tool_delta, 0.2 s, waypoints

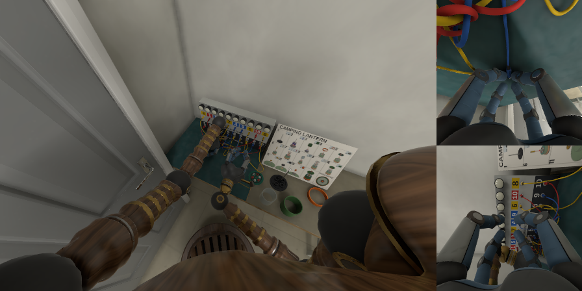R 129 689 435, 44 0 90, -64 71 31, 36, tips 0 -28 179, 28 0 178, 0 28 179, -28 0 179. L -92 880 558, -34 93 -15, 89 26 -38, 19, tips 0 20 179, 21 0 178, 0 -19 179, -19 0 179. Base. Head -10 54. Camera 904, 0 81 58, 100 0 0

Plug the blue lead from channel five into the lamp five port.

R500500500499499499499i500500500m500500500r500500500 L500499498500500500499t500500501i500500500m500500500r500499500 B500500499 E500500
